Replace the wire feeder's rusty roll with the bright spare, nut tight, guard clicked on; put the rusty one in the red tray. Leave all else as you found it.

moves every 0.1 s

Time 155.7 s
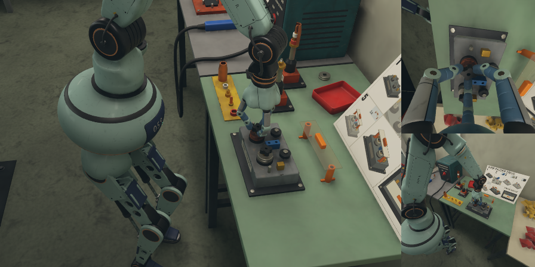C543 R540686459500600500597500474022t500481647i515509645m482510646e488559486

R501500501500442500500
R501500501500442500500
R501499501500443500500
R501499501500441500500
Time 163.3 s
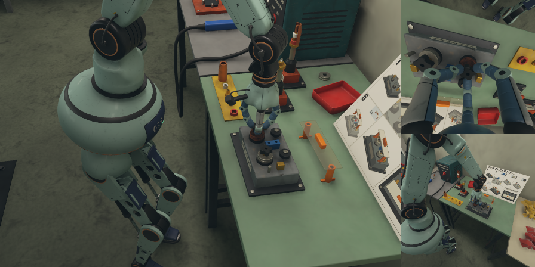C543 R541686459500600500504500600022t500482645i518509646m482509645e488559486

R500499500500443500500
R500499500500443501500
R500499500500448500500
R500499500500467500500
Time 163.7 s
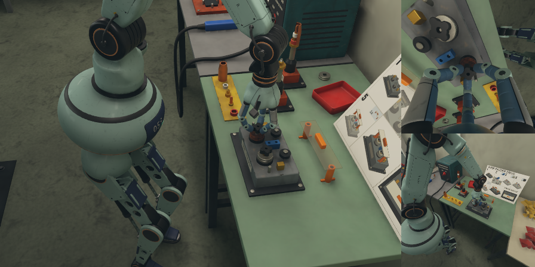C543 R541686459500600500428500570022t500482645i518510646m482509645e488559486

R500499500500488500500
hold
Rt500505498i488496495m513497495
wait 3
R500499501
hold
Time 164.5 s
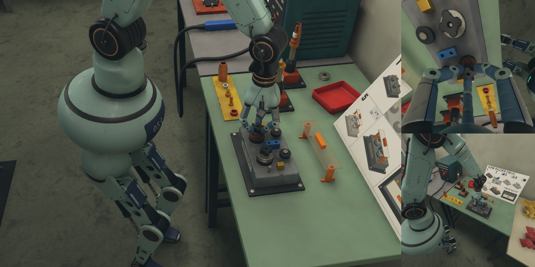C543 R541685459500600500422500562023t500482645i518510646m482509646e488559486

hold
Rt500503499i494498498m507498498
R500499500500501500500t500501500i499500500m500500501
R500499500500504500500t500498500i502501500m498501500
R500499500500509500500t500496500i503502500m497502500
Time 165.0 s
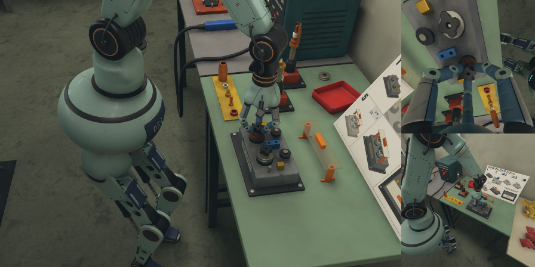C543 R541685459500600500423500564026t500481646i519510647m481510647e488559486

R500499500500527500500i503502499m497502499
R500500500500546500500t500497500
R500500500499555500500t500498500
R500500500499556500500t500497500i501501500m499501500
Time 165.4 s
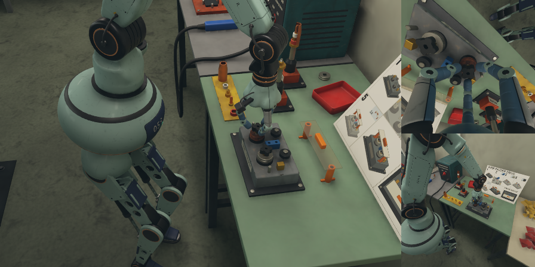C543 R541685459500600500484500599033t500477646i522512646m478512646e488559486

R500500500500557499500
R500500500500556499500
R500500500500557500500t500499501
R500500500500556500500
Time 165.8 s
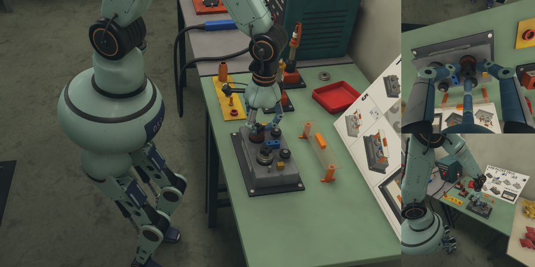C543 R541685459500600500564500577035t500474646i522513646m478512646e487559486

R500500500500557500500t500499501
R500500500500557500500
R500500500500557499500m500501501
R500500500500557499500
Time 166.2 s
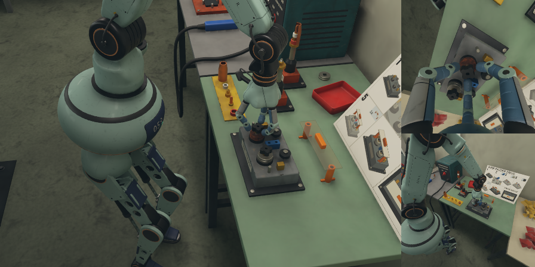C543 R541685459500600500600500501036t500474647i522513646m477513646e487559486

R500500500500556500500
R500500500500557500500
R500500500500557499500
R500500500500557499500
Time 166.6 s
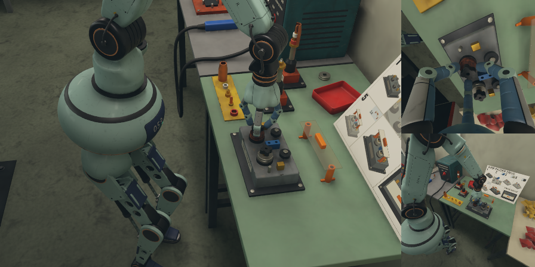C543 R541685459500600500566500425036t500474647i522513646m477513647e487559486

R500500500500556500500
R500500500500557500500
R500500500500555499500
R500500500500557499500
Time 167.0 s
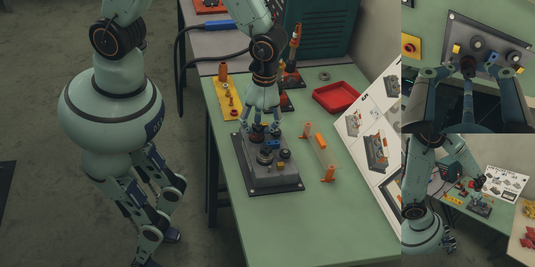C543 R541685459500600500485500401036t500474647i522513646m477513647e487559486

R500500500500557500500
R500500500500556500500
R500500500500557500500
R500500500500553500500
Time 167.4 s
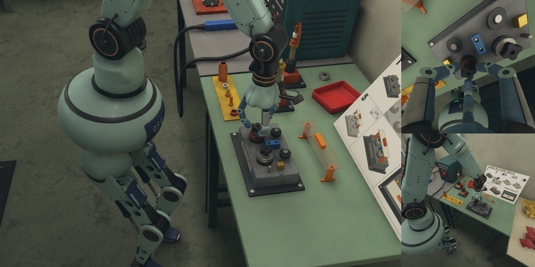C543 R541685459500600500416500446036t500474647i522513646m477513647e487559486

R500500500500533500500
R500500500499511500500
hold
R500500500500500500500
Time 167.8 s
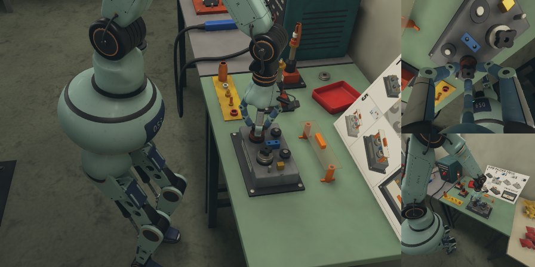C543 R541685459500600500407500463036t500474647i522513646m477513647e488559486

hold
hold
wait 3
R500501500
hold
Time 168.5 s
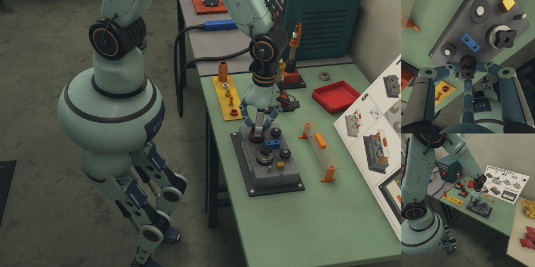C543 R541685459500600500407500463036t500474647i522513646m477513647e488559486

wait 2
Rt500505500i497498501m505497500
hold
R500500500500499500500t500505500i496498501m505497500
Rt500505500i495497500m504497500
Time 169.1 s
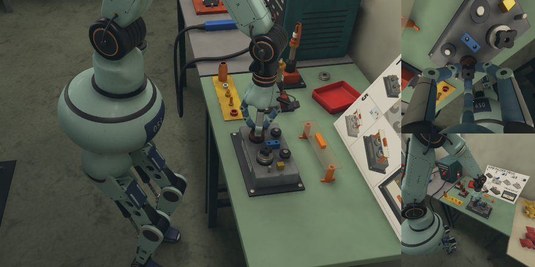C543 R541685459500600500407500463029t500478647i520512647m481511647e488559486

R500500500500497500500t500503499i495497498m505497498
R499500501500492500500t500507497i490494495m509494495
R499500501500473500500t500508496i489493494m509495495
R500500500500453500500t500509495i488492493m510495494
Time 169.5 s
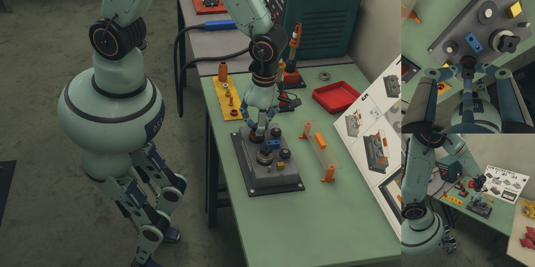C543 R541685459500600500417500444023t500480646i519511647m485508646e488559486

R500500500500446500500t500510495i486491492m511495494
R500499501500443501500t500511495i485489491m513494493
R500499501500443501500t500512494i483488490m514494492
R500499500501443500500
